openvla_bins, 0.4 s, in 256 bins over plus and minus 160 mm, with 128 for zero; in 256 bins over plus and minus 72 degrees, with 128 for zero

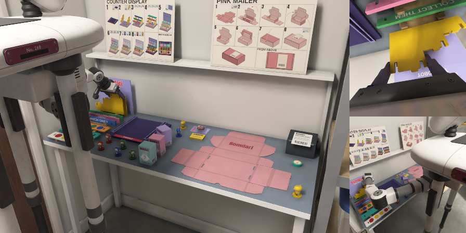R -337 -117 1732, 32 45 84, -89 -16 43, 85. Base. Camera 737, -4 -91 -41

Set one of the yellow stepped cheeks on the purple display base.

163 114 97 127 103 116 162 128 128 128
